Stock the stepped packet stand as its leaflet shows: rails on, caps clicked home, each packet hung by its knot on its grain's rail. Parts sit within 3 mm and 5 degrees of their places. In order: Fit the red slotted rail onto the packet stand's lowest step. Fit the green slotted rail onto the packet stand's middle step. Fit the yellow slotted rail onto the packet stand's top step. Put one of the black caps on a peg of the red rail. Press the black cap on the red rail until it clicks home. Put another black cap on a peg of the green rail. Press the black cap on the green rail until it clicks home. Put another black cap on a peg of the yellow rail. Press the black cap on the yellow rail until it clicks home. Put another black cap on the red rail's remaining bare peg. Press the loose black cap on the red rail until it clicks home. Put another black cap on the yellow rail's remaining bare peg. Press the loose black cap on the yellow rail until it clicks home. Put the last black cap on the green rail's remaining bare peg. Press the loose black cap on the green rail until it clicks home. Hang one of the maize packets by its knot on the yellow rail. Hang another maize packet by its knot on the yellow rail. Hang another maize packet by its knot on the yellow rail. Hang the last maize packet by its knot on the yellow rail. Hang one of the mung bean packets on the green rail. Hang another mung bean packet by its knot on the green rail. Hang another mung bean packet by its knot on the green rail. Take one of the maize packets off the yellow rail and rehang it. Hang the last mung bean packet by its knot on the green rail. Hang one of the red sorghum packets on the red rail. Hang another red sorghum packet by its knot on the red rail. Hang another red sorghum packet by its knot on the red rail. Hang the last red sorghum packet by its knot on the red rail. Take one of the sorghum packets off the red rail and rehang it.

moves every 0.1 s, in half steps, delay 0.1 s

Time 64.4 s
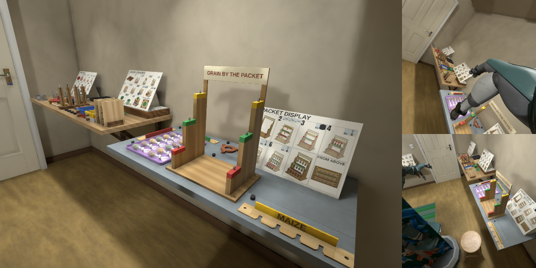C519 R402455341487588546484452586096t515488623i521606624m504606625e432483230

hold
Rm500498500
Ri498500500m500481499
Ri496500500m500456485
Ri495500500m501444462
Ri496500500m502457456
Rm502480467
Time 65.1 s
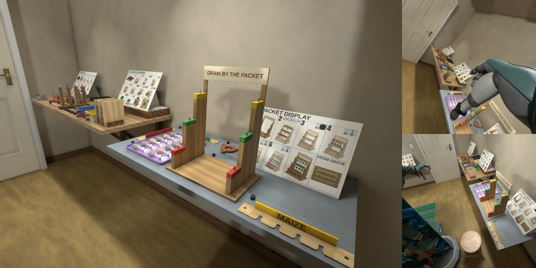C519 R402455341487588546484452586077t515488623i517605624m505554601e432483230

hold
Rm501498493
Rt500501501i500498501m500500495
R511504500497502497500t500511501i500483501
R527512499493506496500t500512501i500484501
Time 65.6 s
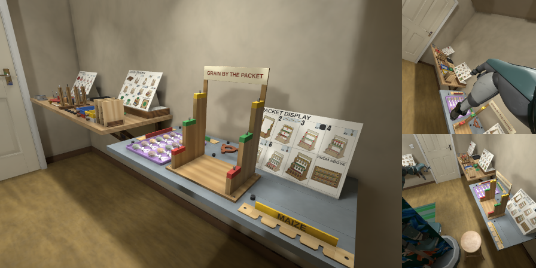C519 R402455341487588546484453587071t515488623i516604624m506543575e432483230

R551524497487512493500t500513501i500487500
R578536493482518487500t500509501i500489500
R598542488477522486500i500487500
R609544482475524486500t500503498i500487500
R616546478473524484500t500507499i500488500
